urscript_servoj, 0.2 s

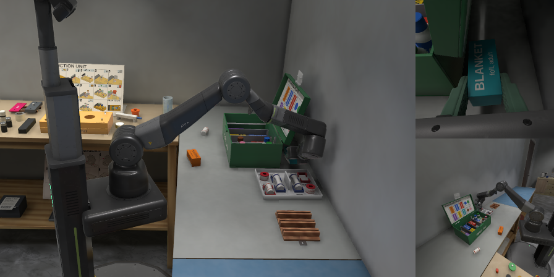R joints 20 65 44 56 80 73, 741 -92 867, 26 78 -57, 95 -32 0, 39. Torso joints 408. Base. Camera -279 -1319 1642, 41 81 -42, 90 -43 4
servoj([0.3491, 1.1382, 0.7699, 0.9833, 1.4006, 1.2736])
rq_move(164)
set_torso([0.408])
set_base([0.000, 0.000, 0.0000])

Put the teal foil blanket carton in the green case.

servoj([0.4226, 1.1075, 0.7777, 0.9586, 1.4821, 1.2469])
rq_move(170)
set_base([0.000, 0.000, 0.0002])
